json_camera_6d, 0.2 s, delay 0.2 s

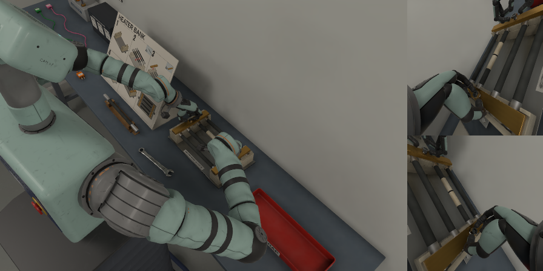R 97 81 1164, 0 64 77, 54 -64 54, 10, tips 15 23 90, 14 55 92, 5 37 61. L -51 -55 1282, 0 63 77, -97 20 -16, 10, tips 14 -23 91, 14 -55 91, 5 -36 62. Base. Camera 1011, -1 -64 -77
{"right": {"position": [0.097, 0.081, 1.164], "rotation": [-0.841, -0.417, 0.346, 0.542, -0.643, 0.541], "gripper": 0.010, "thumb": [0.015, 0.023, 0.090], "index": [0.014, 0.055, 0.092], "middle": [0.005, 0.037, 0.061]}, "left": {"position": [-0.051, -0.055, 1.282], "rotation": [0.261, 0.747, -0.611, -0.965, 0.203, -0.164], "gripper": 0.010, "thumb": [0.014, -0.023, 0.091], "index": [0.014, -0.055, 0.091], "middle": [0.005, -0.036, 0.062]}, "base": [0.000, 0.000, 0.000]}

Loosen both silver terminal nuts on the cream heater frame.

{"right": {"position": [0.097, 0.082, 1.165], "rotation": [-0.658, -0.570, 0.492, 0.753, -0.509, 0.417], "gripper": 0.010, "thumb": [0.015, 0.023, 0.090], "index": [0.014, 0.055, 0.091], "middle": [0.005, 0.037, 0.062]}, "left": {"position": [-0.049, -0.056, 1.282], "rotation": [0.025, 0.767, -0.642, -1.000, 0.029, -0.005], "gripper": 0.010, "thumb": [0.014, -0.023, 0.091], "index": [0.015, -0.055, 0.091], "middle": [0.005, -0.037, 0.062]}, "base": [0.000, 0.000, 0.000]}
